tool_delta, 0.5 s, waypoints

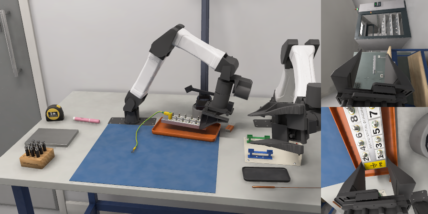R 141 621 1213, -19 98 2, 35 5 94, 60. L 212 413 768, -88 -10 -47, 4 96 -28, 65. Camera 1513, -2 41 91, 100 4 0

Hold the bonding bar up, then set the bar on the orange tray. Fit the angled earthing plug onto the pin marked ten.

R496497510498495498490 L500500500500500500500
